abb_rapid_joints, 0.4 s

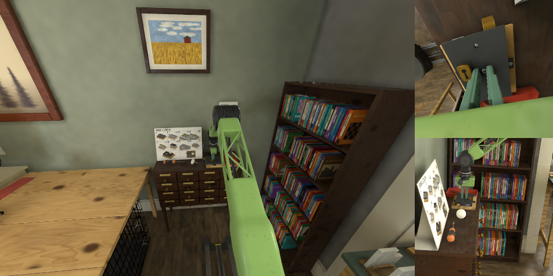R joints 11 54 76 0 50 -88, 1010 -184 42, 0 0 -100, 98 -22 0, 13. Torso joints 632. Camera 29 168 744, 86 -26 -43, -29 -96 0
MoveAbsJ [11.0,53.6,76.2,-0.1,50.1,-88.2], vmax, fine, tool0;
g_MoveTo 13.4;
Set_torso [631.8];

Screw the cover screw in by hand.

MoveAbsJ [10.2,54.3,74.3,-0.2,51.5,-87.3], vmax, fine, tool0;
g_MoveTo 12.3;
